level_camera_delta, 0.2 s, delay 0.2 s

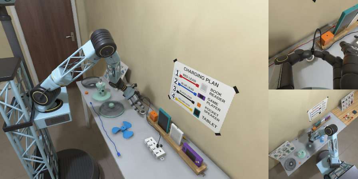R 76 784 1117, 77 64 -4, -13 9 -99, 4, tips 0 -17 158, 30 95 176, 0 11 161, -30 95 176. Base. Camera 940, 1 52 86, 100 -2 0

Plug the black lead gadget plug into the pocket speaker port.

R536503454484496469496t500517489i500501500m500474482r500499500 B500500500
